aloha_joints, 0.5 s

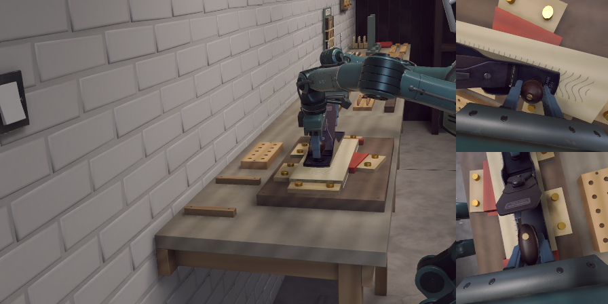R joints 87 43 -72 94 -76 88 -38, 488 -137 115, 0 39 -92, 100 0 0, 24. L joints 114 32 -112 92 120 -70 53, 489 95 91, -1 -24 -97, -2 97 -24, 39. Torso joints 252. Base. Camera 236 1624 523, 31 -91 -27, -95 -30 -6
[1.993, 0.554, -1.954, 1.602, 2.086, -1.227, 0.926, 0.35, 1.525, 0.755, -1.254, 1.645, -1.332, 1.541, -0.658, 0.22, 0.252, 0.000, 0.000, 0.000]

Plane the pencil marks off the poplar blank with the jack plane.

[2.001, 0.543, -1.960, 1.597, 2.079, -1.246, 0.933, 0.00, 1.516, 0.762, -1.250, 1.645, -1.325, 1.535, -0.658, 0.58, 0.254, 0.000, 0.000, -0.001]
